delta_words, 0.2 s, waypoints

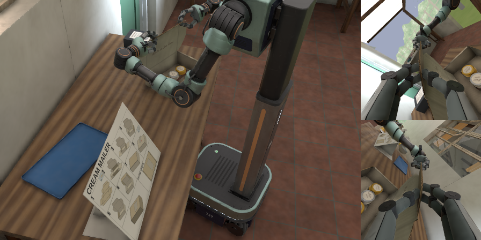R 51 884 1608, -70 8 -71, -43 -84 34, 0, tips 0 -9 145, 12 7 147, -12 3 146. L -78 884 1444, 52 7 85, 42 84 -33, 0, tips 0 9 144, 12 -7 146, -12 -3 145. Base. Camera 1944, 3 70 72, 100 -5 0

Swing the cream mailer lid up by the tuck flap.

R right 9 down 10 near 5 tipaway 10 tipleft 12t500524485i500479490m500483491 L right 8 down 10 near 7 tipaway 10 tipleft 12t500478487i500521489m500516491 B500500500
